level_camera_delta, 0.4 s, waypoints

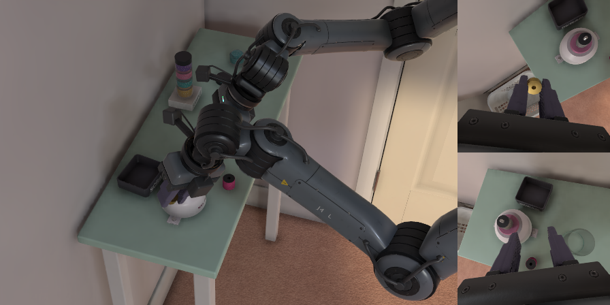R -45 977 999, -56 82 -6, -11 0 99, 46. L -94 929 808, -40 90 15, 83 28 49, 22. Base. Camera 1094, 0 71 70, 100 -1 0

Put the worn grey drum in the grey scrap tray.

R465518440500490501500 L498492462498513517478 B500500500
